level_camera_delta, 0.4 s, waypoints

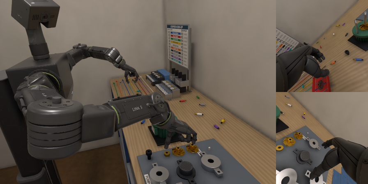R 109 426 541, 0 100 1, 97 0 23, 81, tips 12 -10 103, 20 89 104, 5 90 105, -8 33 55, -18 33 50. L -73 364 1100, 0 100 0, -98 0 -22, 32, tips 12 -17 104, 20 -61 105, 5 -62 105, -8 -34 56, -18 -33 50. Base. Camera 604, -3 37 93, 100 9 0

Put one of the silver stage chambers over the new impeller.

R504580416499500500500t500500500i500500500m500500500l500499500 L500500500t500500500i500501500m500499500l499500500 B500500500
